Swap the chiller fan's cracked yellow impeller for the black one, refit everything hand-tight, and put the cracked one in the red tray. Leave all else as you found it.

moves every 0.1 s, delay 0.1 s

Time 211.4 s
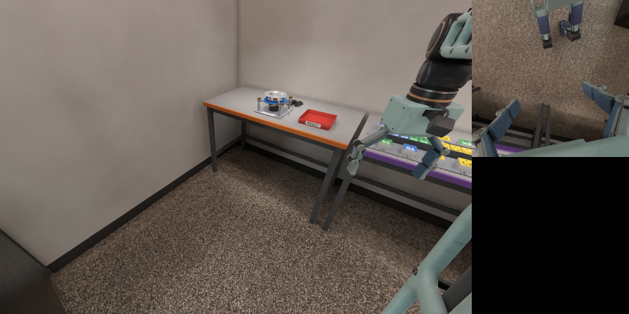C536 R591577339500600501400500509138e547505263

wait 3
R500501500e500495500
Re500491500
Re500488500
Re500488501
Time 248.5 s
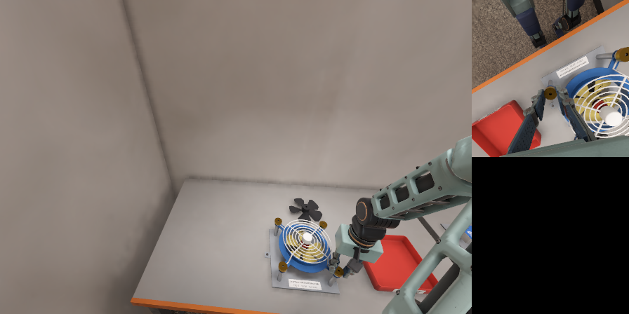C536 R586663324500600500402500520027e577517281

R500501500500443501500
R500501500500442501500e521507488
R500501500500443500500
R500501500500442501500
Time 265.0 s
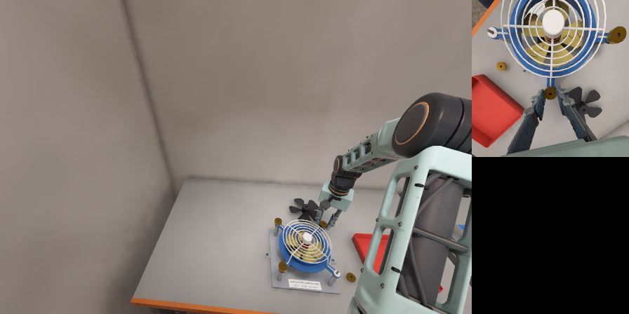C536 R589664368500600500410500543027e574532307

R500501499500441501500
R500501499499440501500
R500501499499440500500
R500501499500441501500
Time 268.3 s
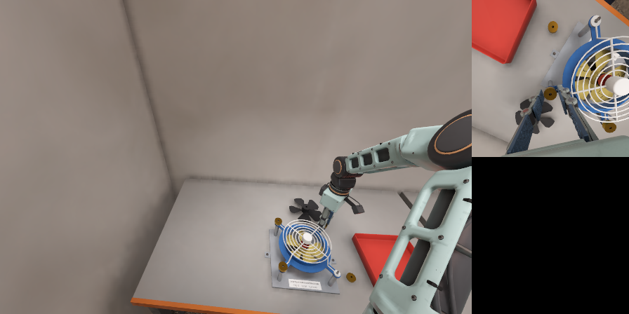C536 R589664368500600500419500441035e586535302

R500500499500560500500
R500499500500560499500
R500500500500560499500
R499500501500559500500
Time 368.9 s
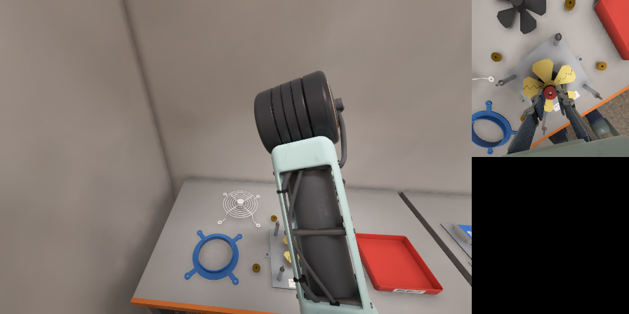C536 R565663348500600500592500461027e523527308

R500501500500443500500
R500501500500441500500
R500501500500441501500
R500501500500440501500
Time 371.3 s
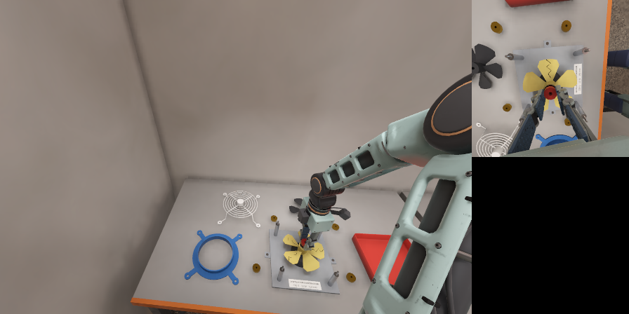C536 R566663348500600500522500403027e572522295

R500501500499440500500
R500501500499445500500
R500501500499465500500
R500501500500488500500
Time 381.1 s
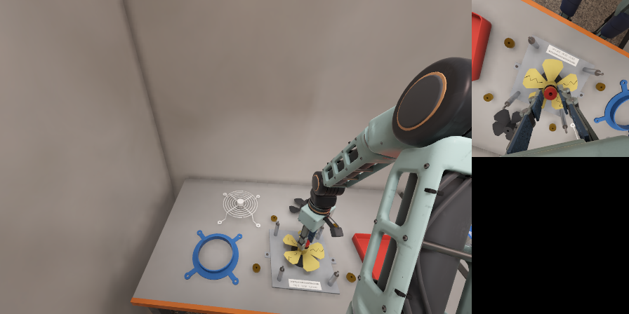C536 R566662348500600500413500451037e562520298

R500500500500560499500
R500500500500560500500
R500500500500559500500
R500500500500559499500
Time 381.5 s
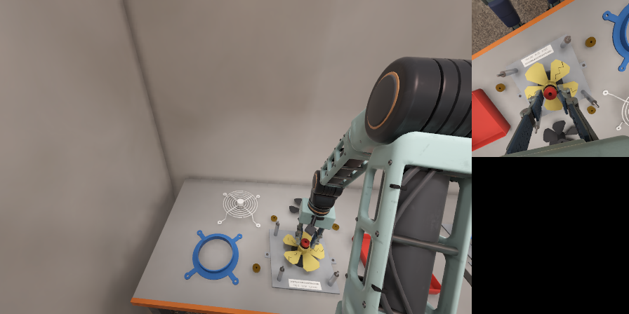C536 R566662348500600500407500538037e554519300

R499500500500559499500
R500500500500559500500
R500500500500560500500
R500500500500559499500
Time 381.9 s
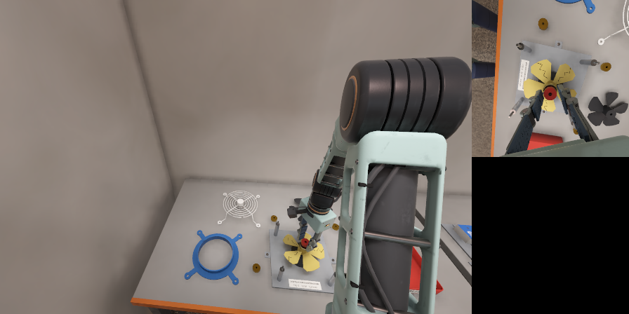C536 R565662348500600500472500596037e546520302

R500500500500559499500
R500500499500560500500
R500500500500560500500
R500500500500560499500
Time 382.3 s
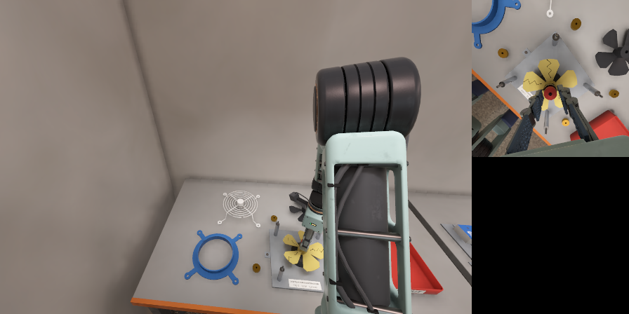C536 R565662348500600500557500582037e538521304

R500500500500559499500
R500500500500559499500
R500500500500559499500
R500500500500556499483e483507505
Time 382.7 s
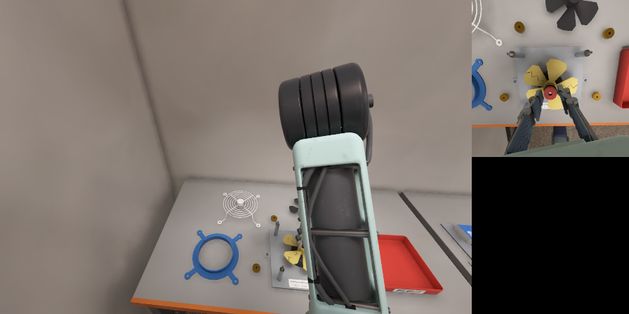C536 R565662348500600500600500506037e528524307

R500500500500535500500
R500500500500512500500
hold
hold
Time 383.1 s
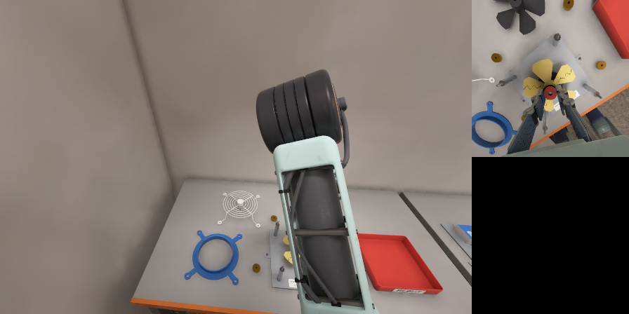C536 R565662348500600500589500455027e523526308

R500500500500500500492
R500500500500496500500
R500501500500476500500
R500501500500454500500
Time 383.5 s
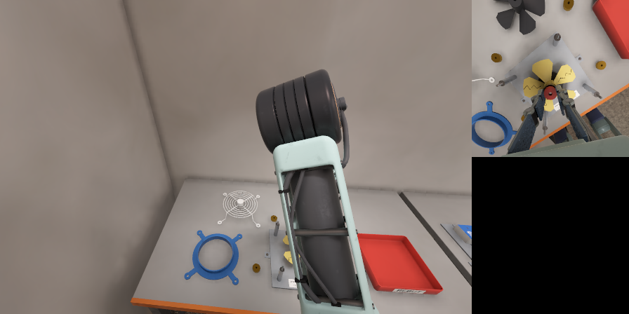C536 R565662348500600500590500456027e524526308

R500501500500443501500
R500501500500442501500
R500501500500441501500
R500501500500442501500
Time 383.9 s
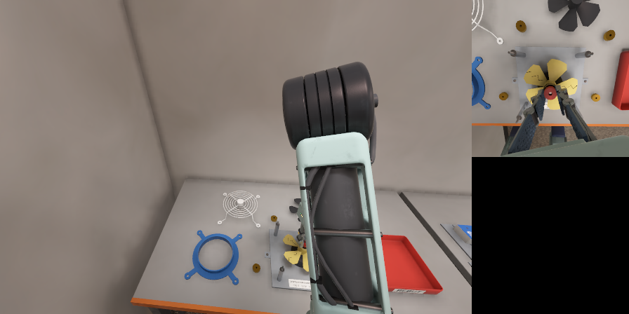C536 R565662348500600500595500531027e532523306

R500501500499443501500
R500501500499442501500
R500501500499442501500
R500501500499442501500
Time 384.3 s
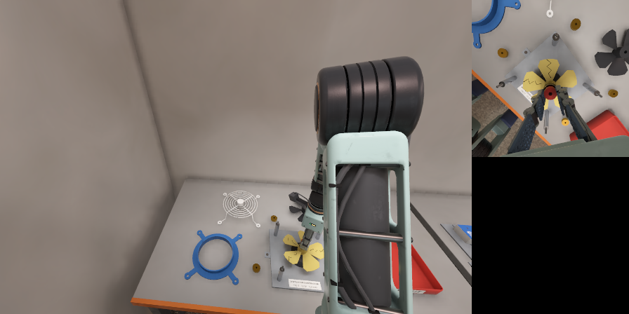C536 R565662348501600500537499593027e540521304

R500501500499443501500
R500501500499441501500
R500501500499442501500
R500501500499442500500
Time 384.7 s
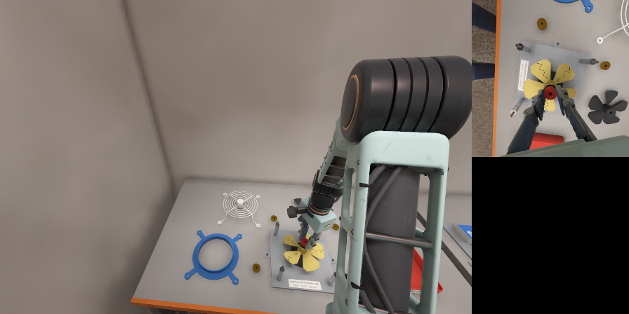C536 R565662348500600501453499588027e548519301

R500501500499442500500
R500501500499442500500
R500501500499442500500
R500501500499441500500
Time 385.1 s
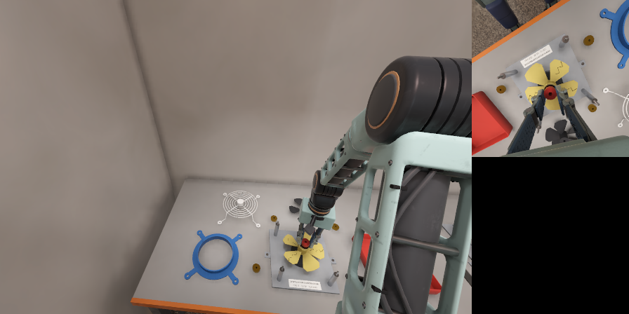C536 R565662348500600501402500521027e555519299

R500501500499442500500
R500501500499442500500
R500501500500442500500
R500501500500442500500
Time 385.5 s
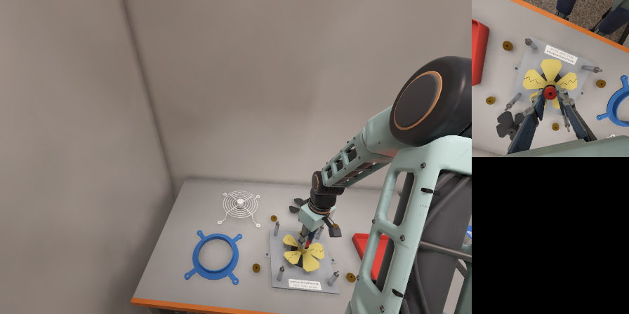C536 R566662348500600500422500438027e563520298

R500501500499442500500
R500501500499443500500
R500501500499442500500
R500501500499441501500
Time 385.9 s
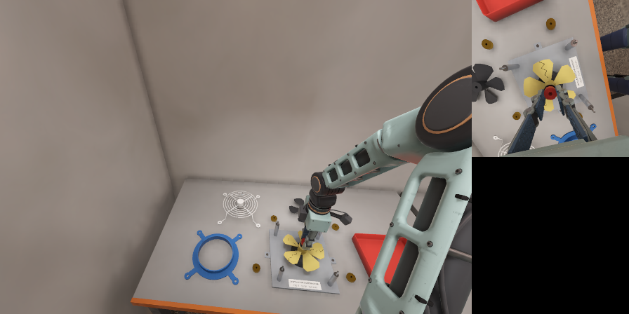C536 R566662348500600500496500400027e570521296

R500501500499442501500
R500501500499442500500
R500499500500443500500
R500497500500446500500
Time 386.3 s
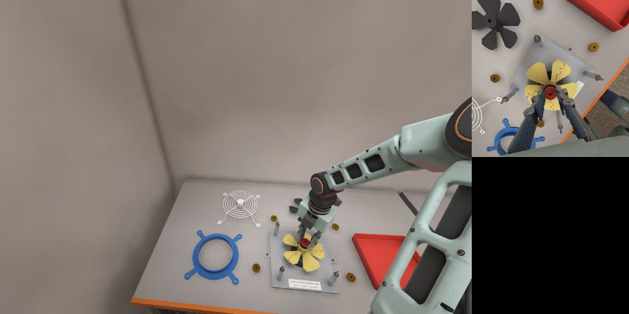C536 R566662348500600500575500433027e579524293

R500496500499466500500
R500498500499488500500
hold
hold
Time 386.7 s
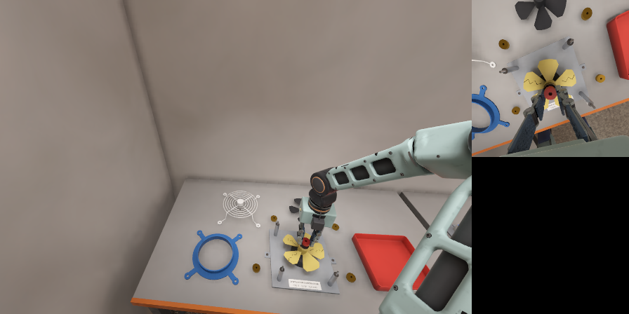C536 R566661348500600500598500480027e584526291

R501489500500516500500
R504479500501531500500
R513479502500543500500
R523486504500550500500
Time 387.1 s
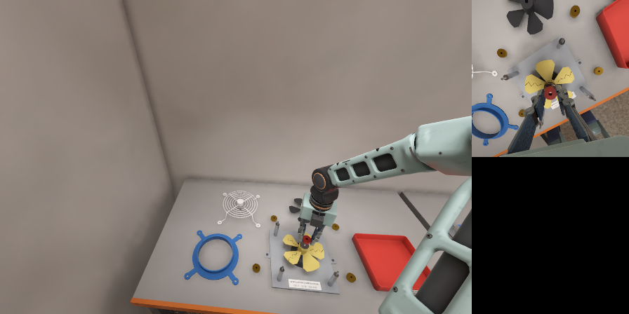C536 R566656348500600500591500458027e581523289

R532499508500553500500
R536510509500553500500
R537515509500552499500
R537516508500553499500
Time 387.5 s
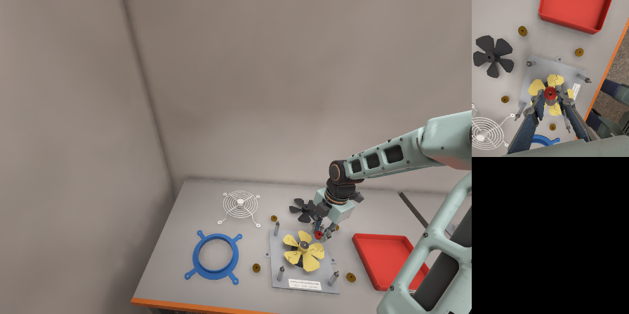C536 R579655351499600500536500407027e580522290

R537516508500554499500
R537517508500553499500e508514515
R535519508500553499500
R533522507500553499500
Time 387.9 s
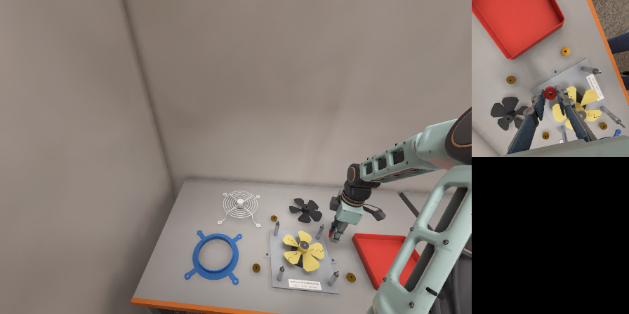C536 R595662355499600499457499410027e583528296

R528527506501554498500
R521531505500553498500
R513531503500553499500
R508529502500552499500
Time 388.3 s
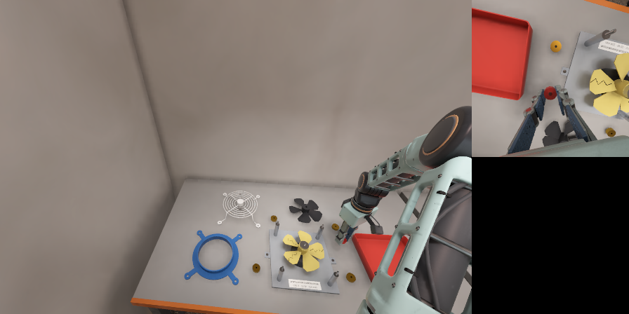C536 R607674358500600499405499468027e584537306

R504524500501544499500
R501521500501535499500
R500515499500520499500
R500509500
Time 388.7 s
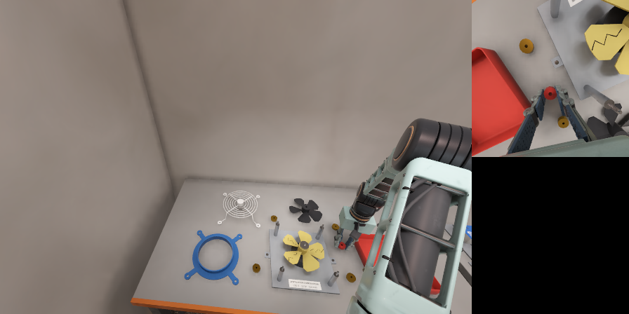C536 R609685358500600500406500534027e582544314

R499505500
hold
hold
R500502500500499501515
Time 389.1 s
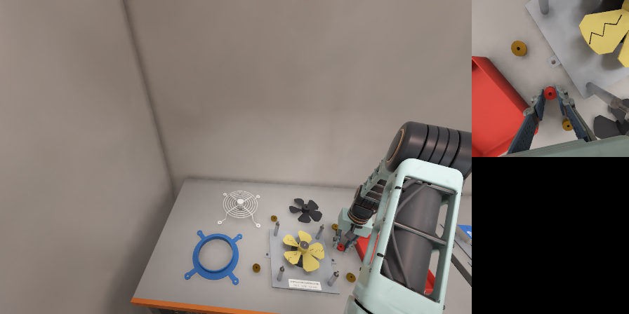C536 R609687358501600500408501539027e582546316

hold
R500501500500500500500
hold
R500491500
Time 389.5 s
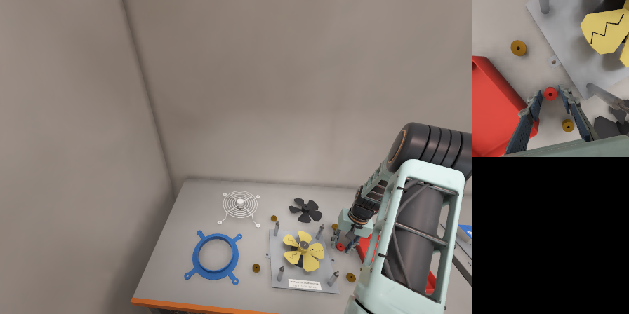C536 R609688358500600500408500539042e582546315

R500477500
R498462500500501500500
R494451499
R485448497500501500503
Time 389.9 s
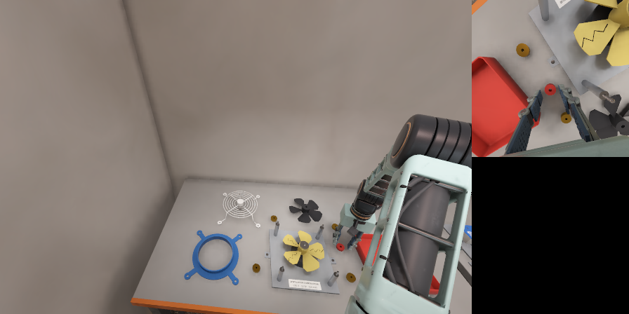C536 R609679358500600500408500539042e579540312

R471453493499502500500
R458463490
R449473489500502501500
R444480488500502501500
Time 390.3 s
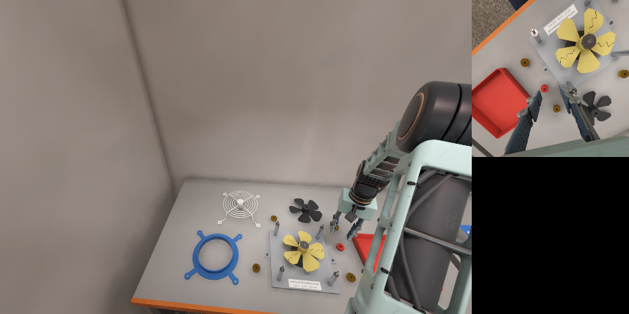C536 R598659355501600500409501541045e568525302

R444483488
R448493489499501500500
R455511490499502500500
R469525493
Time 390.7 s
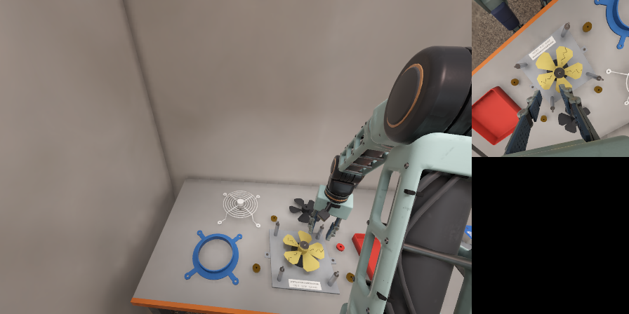C536 R574652350501600501410501544045e555516294

R486530497
R497526499500501501500
R500518500
R500510500
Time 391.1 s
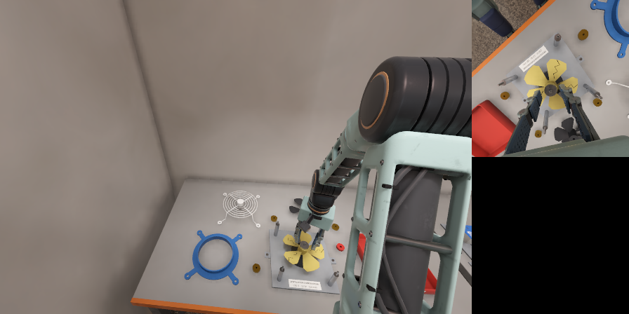C536 R565663347501600500411501545045e552520301

hold
hold
hold
R500500500500500500478
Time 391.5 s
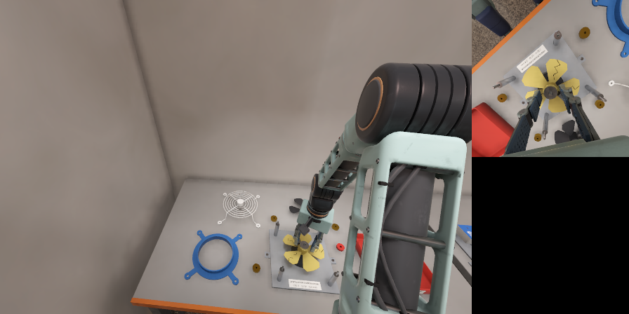C536 R565666348500600500411500546045e553521303

hold
hold
hold
hold
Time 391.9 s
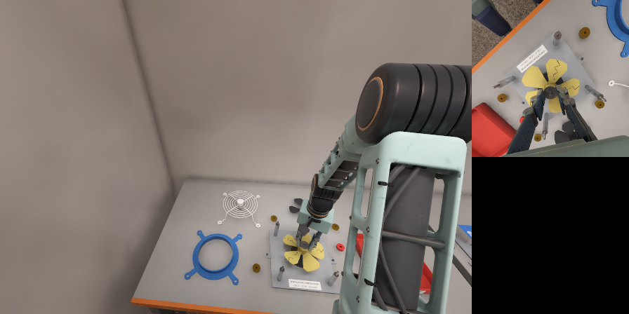C536 R565666348500600500411500546029e553521303

hold
R500491500500500500493
R500476500500500500504
R496462502
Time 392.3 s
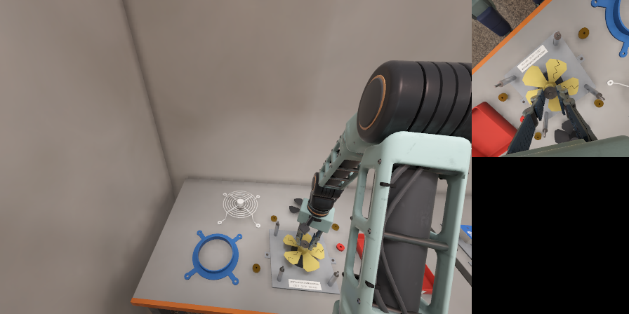C536 R565663347500600500411500546029e553520301

R488454505
R475468511
R460498517
R453524521
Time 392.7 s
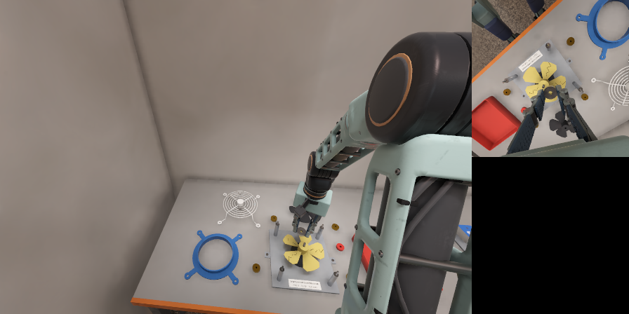C536 R558648351500600500411500546029e548514292

R451534522
R452536521
R454537520
R459540517
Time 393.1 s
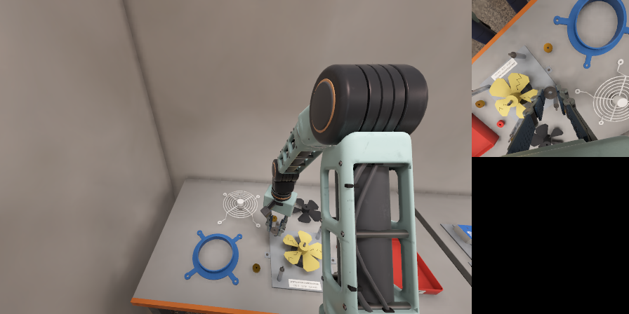C536 R536663360501600499411501546029e540522305

R469545513
R481544509
R491538505
R498527502
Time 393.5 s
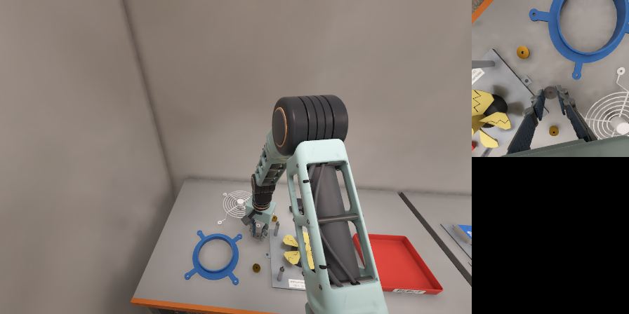C536 R524681365501600499411501546029e531535318

R500517500
R500509499
hold
hold
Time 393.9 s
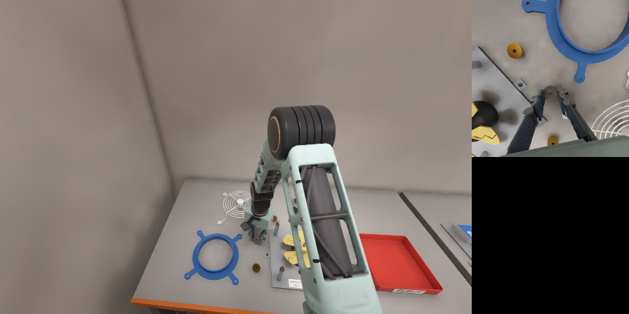C536 R524688365500600500411500546029e530541323

R500501500500500500515
hold
hold
hold
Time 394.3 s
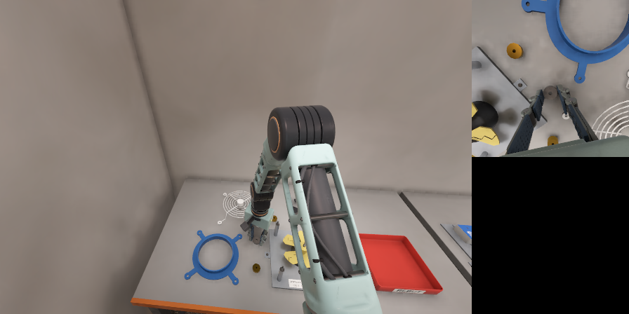C536 R524688365500600500411500546040e530541323

hold
hold
R500492500
R500478500
